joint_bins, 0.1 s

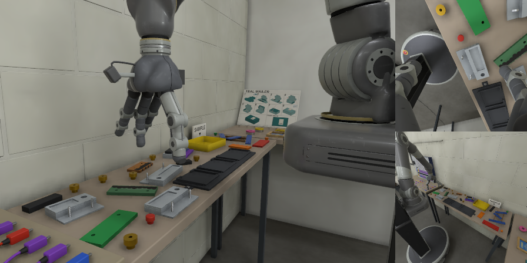R joints -41 10 -5 125 -13 52 40, 389 247 968, -1 0 -100, 95 -32 0, 132, tips 0 -79 176, 30 125 157, 0 76 178, -30 125 157. Torso joints 737. Base. Camera 27 648 1085, 54 -82 -17, -84 -55 1

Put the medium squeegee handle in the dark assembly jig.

127 132 122 131 131 120 159 223 128 128 128 128 128 128 128 128 128 128 128 128 128 128 128 128
